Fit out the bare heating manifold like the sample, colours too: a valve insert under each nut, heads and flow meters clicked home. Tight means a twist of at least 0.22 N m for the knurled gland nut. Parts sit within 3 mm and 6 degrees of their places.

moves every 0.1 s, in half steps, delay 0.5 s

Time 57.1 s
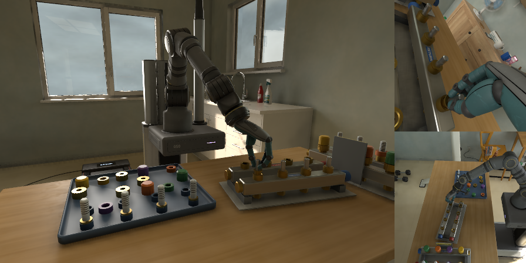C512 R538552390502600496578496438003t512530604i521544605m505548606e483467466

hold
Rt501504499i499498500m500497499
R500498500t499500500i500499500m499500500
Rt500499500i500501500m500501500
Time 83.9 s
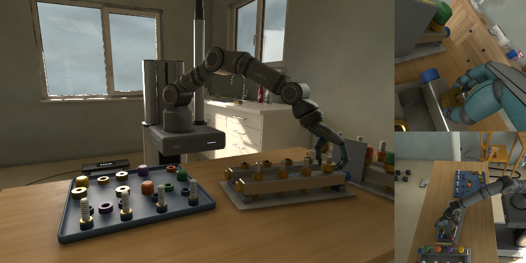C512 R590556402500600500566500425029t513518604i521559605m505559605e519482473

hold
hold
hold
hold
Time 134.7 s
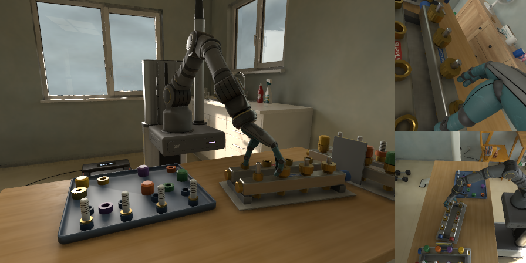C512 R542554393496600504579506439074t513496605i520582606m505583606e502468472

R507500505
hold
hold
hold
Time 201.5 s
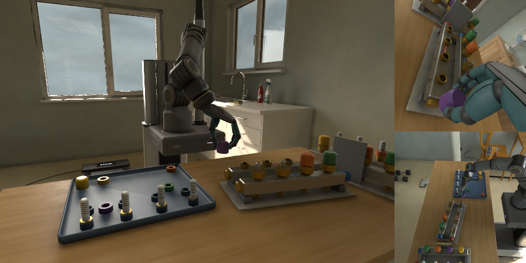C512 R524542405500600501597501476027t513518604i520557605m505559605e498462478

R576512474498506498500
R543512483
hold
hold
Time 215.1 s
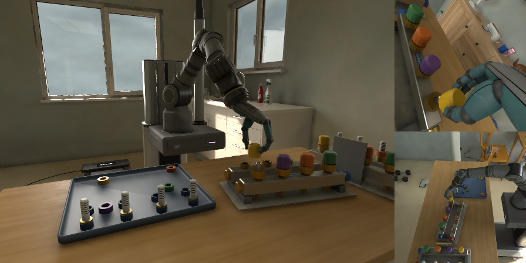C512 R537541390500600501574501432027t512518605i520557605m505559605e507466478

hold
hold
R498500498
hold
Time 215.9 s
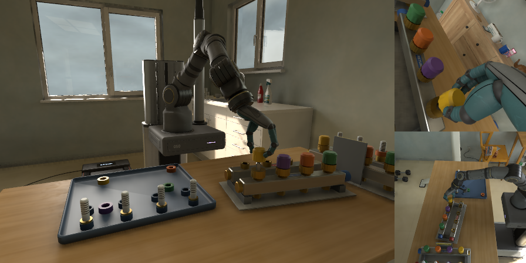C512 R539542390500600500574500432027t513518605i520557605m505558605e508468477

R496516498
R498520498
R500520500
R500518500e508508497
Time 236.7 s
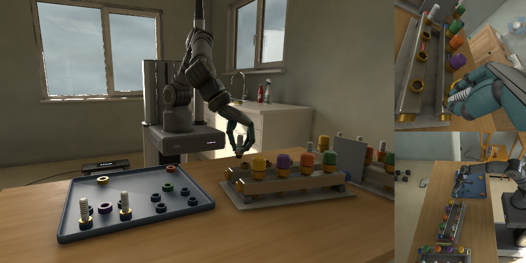C512 R533542400500600500594500465007t513528604i520547605m505548605e502464478

R600528548e540516520
R570536535
R540532520
R519520508
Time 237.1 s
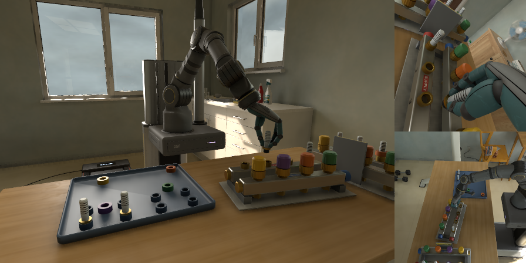C512 R554542410500600500593500464007t512527604i520546605m505548605e506463484

R506508503
hold
hold
hold
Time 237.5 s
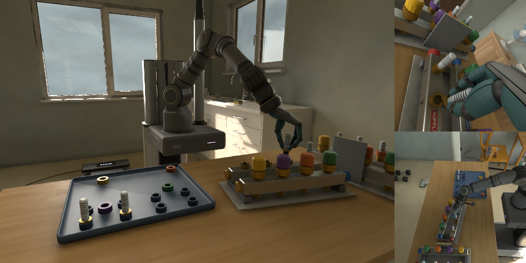C512 R567547417500600500593500464008t512527604i520546605m505548605e512465487

hold
hold
R498500498
hold
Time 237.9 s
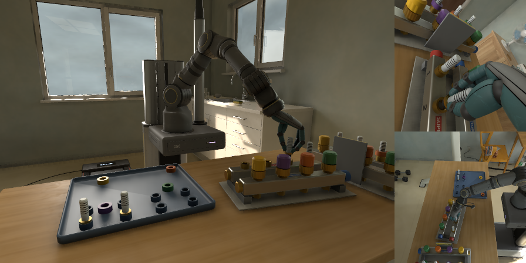C512 R568549417500600500593500464008t512527604i520546605m505548605e513466486

hold
R498504498
R500510498
R500516500
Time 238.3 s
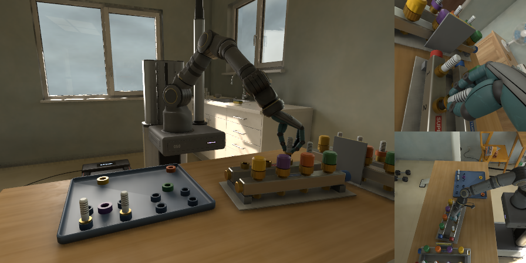C512 R568549417500600500593500464008t512527604i520546605m505548605e512466486

R500520500
R498520500
R498518498
R498518498t502510497
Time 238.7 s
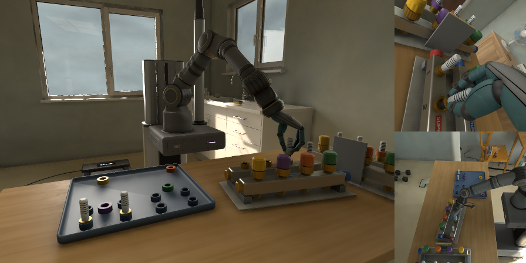C512 R568549417500600500593500464008t512527604i520546605m505548605e513466486

R498522498
R498526498
R498532498t501512496i498495498m500495497
R498532498t501513496i498494498m500494497
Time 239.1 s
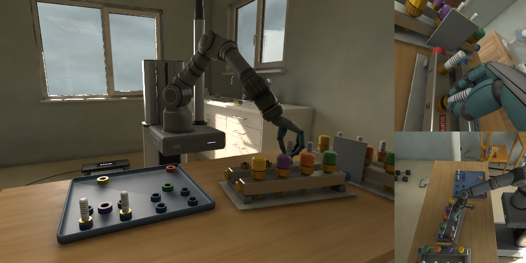C512 R568553417500600500593500464008t512527604i520546605m505548605e513467485

Rt501515496i498494498
R496530498m499494498
R496528498i499494498
R496516498t502516495
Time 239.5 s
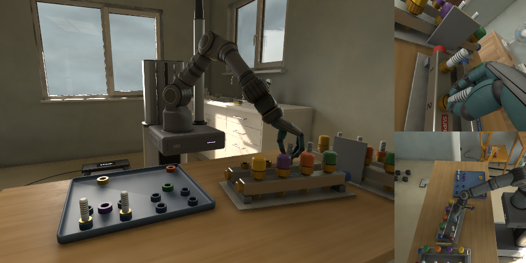C512 R568554417501600499593499464007t513527604i520546605m505547605e513467484

R496504498
R496498498
R496494498
hold
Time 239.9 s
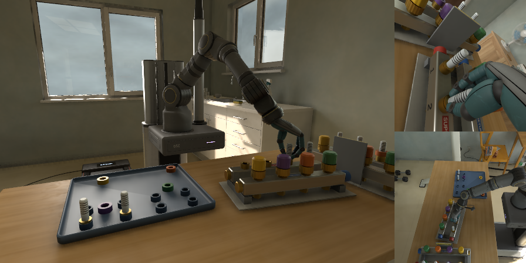C512 R569554417502600499593498464007t512526604i520545604m505546604e514468484

R498494498
Rt501512496
Rt501514495m500493496
hold
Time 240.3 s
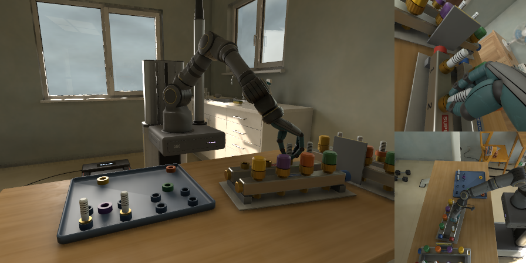C512 R568554417500600500593500464007t513527604i520546605m505547605e513467484

hold
Rt500507498i499496499m500496498
R498488498t499500500i500499500m499500500
R498464498t500499500i500501500m500501500
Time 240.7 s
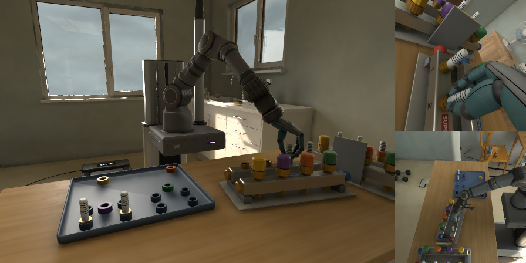C512 R568553417500600500593500464007t513527604i521546605m505547605e513467485

R498434498t500499500i500502500m500501500
R492402497t500498500m500502500e481474530
R483384494500502500500t500498500i500502500m500503500e475470531
R454390479500506500500t500492500i501511499m500510500e468470523
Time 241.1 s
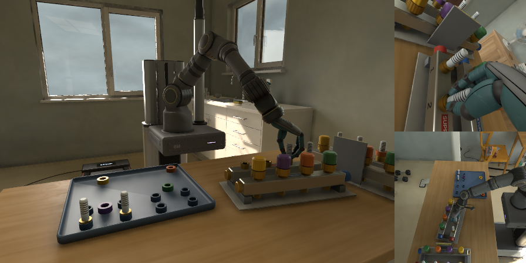C512 R568553417500600500593500464008t513527604i521546605m506548605e513467485

R420410462500508500500t500487500i499516499m500515500
R392436449500510500500t500490500i499514500
R377456441502512500500t500495500m500508500
R373470439502512500500
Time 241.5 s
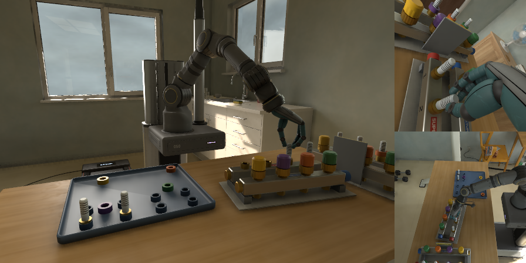C512 R568543417500600500593500464012t513524605i521549606m505549605e511465487

R371480437500514500500
R369486437500514500500
R369492437500514502500e483506470
R369498437500514502500e486512463
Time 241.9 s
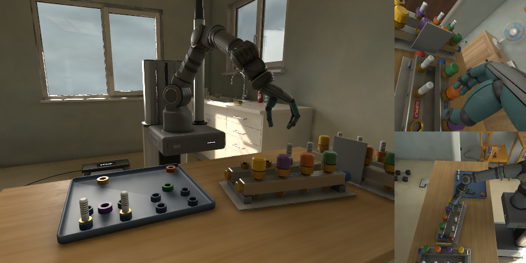C512 R556528411500600499592499460037t513514605i520563605m505563605e505460490

R369504437500516502500e487516457
R369508437500516500500e483520452
R369510437500516500500
R371516439500516500500
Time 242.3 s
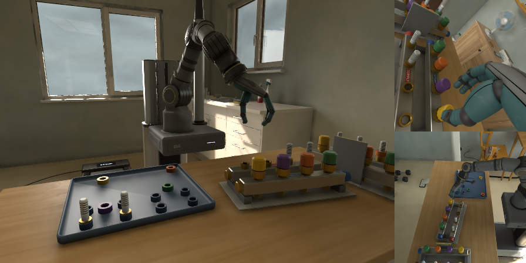C512 R533525400501600500588499452039t513513605i520565605m505565605e499459485

R371520439500516500500
R371526439500516500500
R373530439500516500500
R373538441500514500500
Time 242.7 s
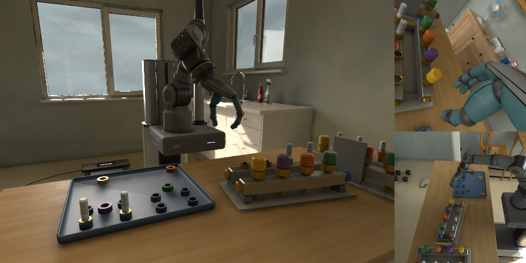C512 R514526391500600500584500446039t513513605i520565605m505565605e497461480

R377546441498514500500e453560433
R382558444498514500500e449568433
R388570447498514500500
R405584456500512500500
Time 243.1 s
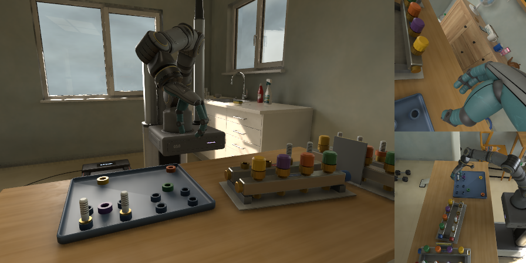C512 R491529380500600500578500438039t513513605i520565605m505565605e491468467

R422592464500510500500
R449586475500508500500
R470570485
R487544493
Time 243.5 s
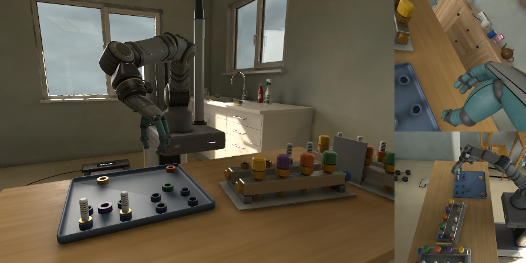C512 R474536372500600500574500432039t513513605i520565605m505565605e485475459

hold
hold
R500502500
hold
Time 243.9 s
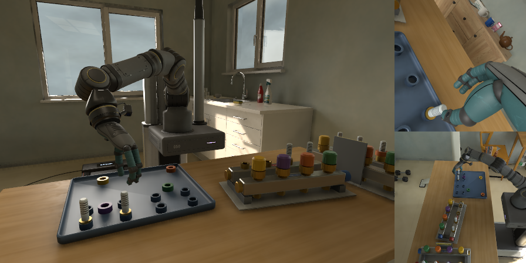C512 R462550366500600501570500429039t513513605i520565605m505565605e476486451

hold
hold
hold
R502498502
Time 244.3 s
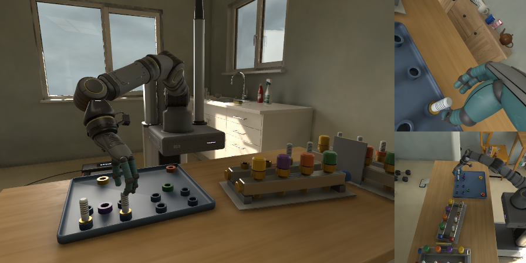C512 R461555366500600500569500428039t513513605i520565605m505565605e475489450

hold
hold
hold
hold
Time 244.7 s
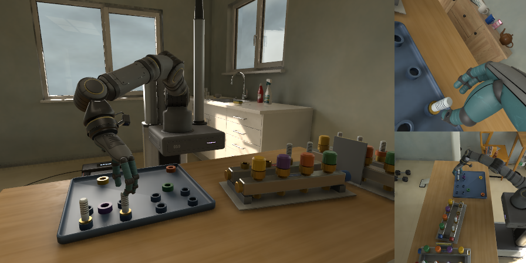C512 R461555366500600500569500428039t513513605i520565605m505565605e475489450

R500532500t500506500i500495500m500495500
R498560502
R498574502t500506500i500494500m500495500
R498564500t500505500i500494500m500495500
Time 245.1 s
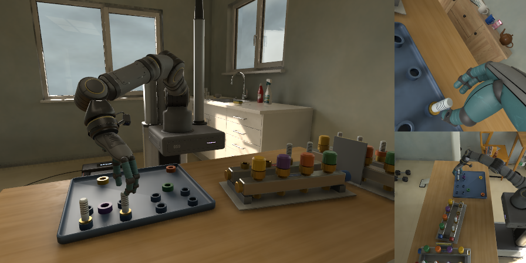C512 R461555366500600500569500428039t513513605i520565605m505565605e475489450

R500542500t500505500i500494500m500495500
Rt500505500i500494500m500495500
R500508500t500505500i500494500m500495500
Rt500504500i500494500m500495500
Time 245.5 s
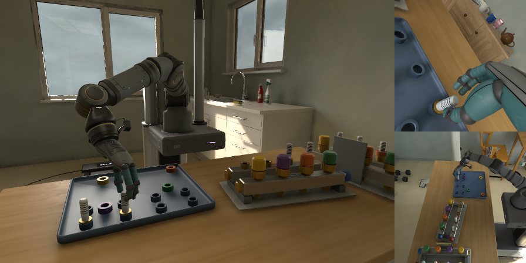C512 R461560366500600500569500428030t513518605i520561605m505561605e475490449

Rt500505500i500494500m500495500
Rt500505500i500494500m500494500
Rt499500500i500494500m500499500
R500492500t500503499i499498499m500498499
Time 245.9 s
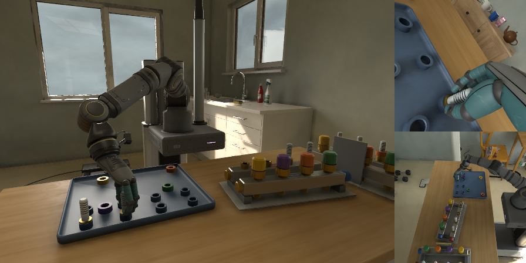C512 R461567366500600500569500428017t513524605i520553606m505555605e474494448

R500460500t500509497i499497498m500496497e511486505
R500426500t501515495i498495497m500494497
R500426500t501510497i499495498m500496498
Rt502510497
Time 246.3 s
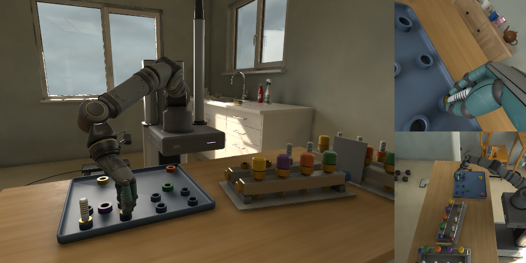C512 R461567366500600500569500428011t513526605i521547606m505551606e474494448

Rt502510497i499494498m499495498
R500494500
Rt502511497
hold
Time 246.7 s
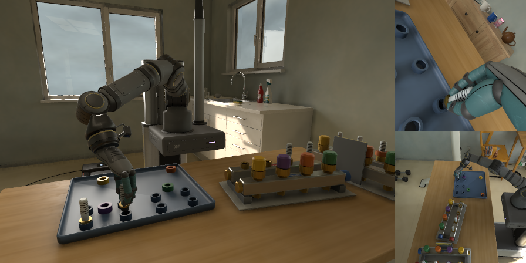C512 R461560366500600500569500428008t512528604i520547605m506550605e475492448

R513494507
R538484520500498500500
R570474535500494500500
R598468550500490500500
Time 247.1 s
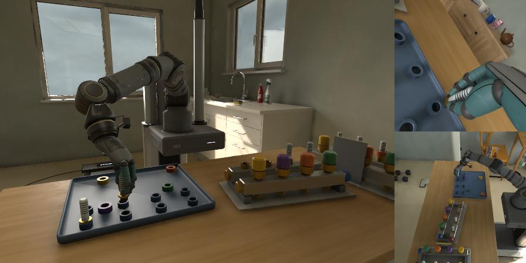C512 R461556366500600500569500428007t513528604i521547605m505550605e476490449

R615470560500488500500
R622472566500486500500t501513496i498493498m500494498e567432559
R626478567500484500500t501514495i498492497e563440562
R626480567502482500500m500493497
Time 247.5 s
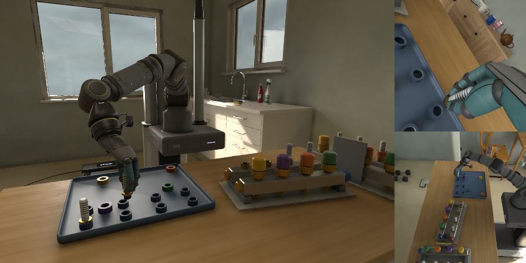C512 R464555367500600500570500428007t513529604i521547605m505550605e477488450

R628482567502482500500
R626484567502482500500
R628486567500482500500
R628488567500482500500
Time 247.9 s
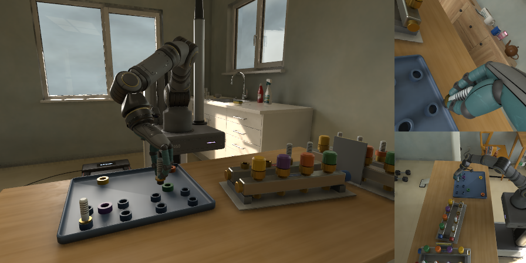C512 R481551377500600499574499433007t513529604i521547606m505550605e487477458

R628490565500482500500e530474553
R626492565502482500500
R627494565502482500500
R628496567502484500500
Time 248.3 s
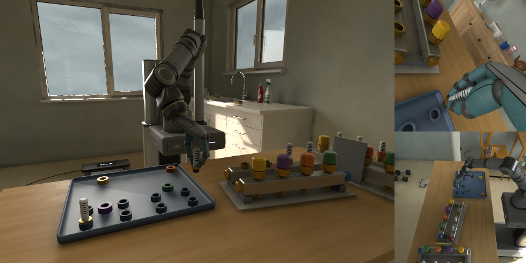C512 R504548389500600500581500442006t513529604i521546605m505550605e496467471

R624500565500486500500
R617504562500486500500
R600508554500488498500
R579514542
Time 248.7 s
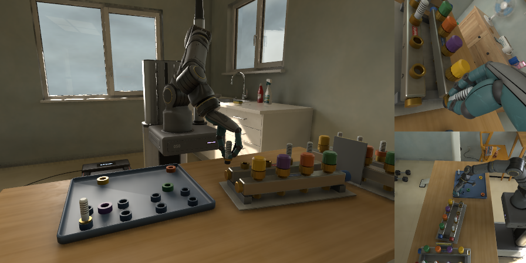C512 R523546398500600500586500449006t513529604i521546605m505549605e499463477

R551514527e519508510
R526510513500498500500
R511504505
hold
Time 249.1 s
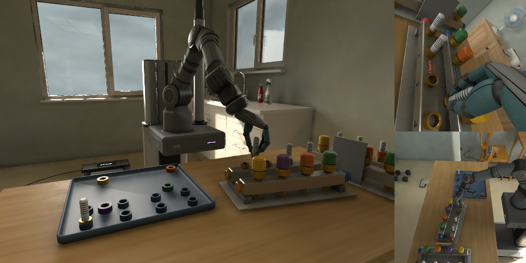C512 R544547410500600500590500457006t513529604i521546605m505550605e504461484

hold
hold
hold
hold
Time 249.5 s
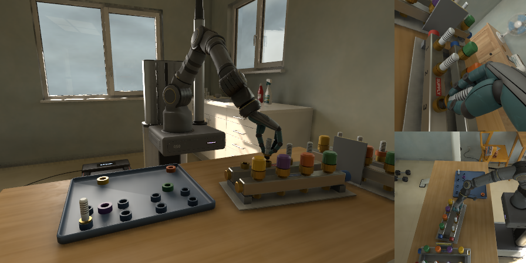C512 R551549413500600500591500459006t513529604i521546605m505549605e506462486

R498500498
hold
hold
R496504500
